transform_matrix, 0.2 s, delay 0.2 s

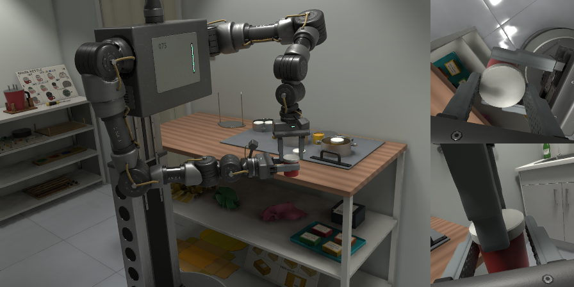R 475 136 932, 80 61 0, 61 -80 0, 52. L 468 132 958, 0 0 -100, -80 -61 0, 53. Base. Camera 1043 -1014 1438, -58 75 -32, 80 59 -7
right matrix: -0.001 0.606 0.796 0.475 -0.004 -0.796 0.606 0.136 1.000 -0.002 0.003 0.932; gripper: 0.052
left matrix: 0.606 -0.795 -0.003 0.468 -0.795 -0.606 0.002 0.132 -0.004 0.001 -1.000 0.958; gripper: 0.053
base: 0.000 0.000 0.000

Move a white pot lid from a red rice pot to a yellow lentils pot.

right matrix: -0.002 0.605 0.796 0.476 -0.004 -0.796 0.605 0.137 1.000 -0.002 0.004 0.932; gripper: 0.038
left matrix: 0.606 -0.795 -0.003 0.468 -0.795 -0.606 0.002 0.132 -0.004 0.001 -1.000 0.962; gripper: 0.041
